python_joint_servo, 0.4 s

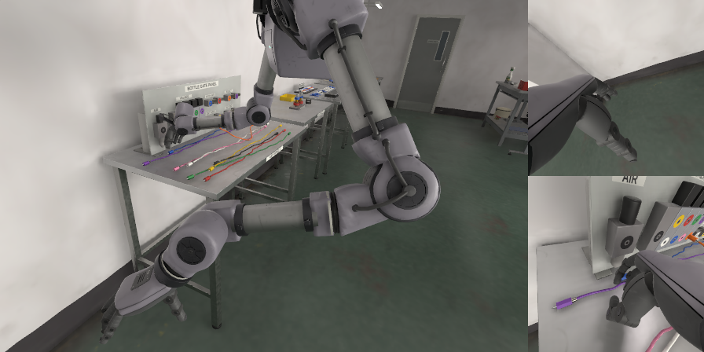R joints 2 17 78 -16 -55 96, 492 -480 67, 37 13 -92, 21 -98 -5, 11, tips 16 28 108, 23 65 110, 5 43 74, -11 40 66, -27 37 59. L joints -33 29 112 14 -41 16, 310 392 64, 0 0 -100, -100 0 0, 96, tips 15 12 123, 26 -105 124, 5 -106 125, -16 -106 122, -40 -102 103. Torso joints 643. Base. Camera 143 750 542, -8 -89 -45, -100 6 5
right.servo_j([0.037, 0.304, 1.369, -0.280, -0.966, 1.668])
right.gripper.move(0.011)
right.move_thumb(0.016, 0.028, 0.108)
right.move_index(0.023, 0.065, 0.110)
right.move_middle(0.005, 0.043, 0.074)
right.move_ring(-0.011, 0.040, 0.066)
right.move_little(-0.027, 0.037, 0.059)
left.servo_j([-0.578, 0.502, 1.957, 0.251, -0.708, 0.284])
left.gripper.move(0.096)
left.move_thumb(0.015, 0.012, 0.123)
left.move_index(0.026, -0.105, 0.124)
left.move_middle(0.005, -0.106, 0.125)
left.move_ring(-0.016, -0.106, 0.122)
left.move_little(-0.040, -0.102, 0.103)
torso.move(0.643)
base.move(0.000, 0.000, 0.000)

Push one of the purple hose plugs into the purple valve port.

right.servo_j([0.197, 0.256, 1.153, -0.204, -0.785, 1.400])
right.move_ring(-0.012, 0.040, 0.066)
right.move_little(-0.027, 0.037, 0.060)
left.servo_j([-0.579, 0.503, 1.957, 0.253, -0.707, 0.284])
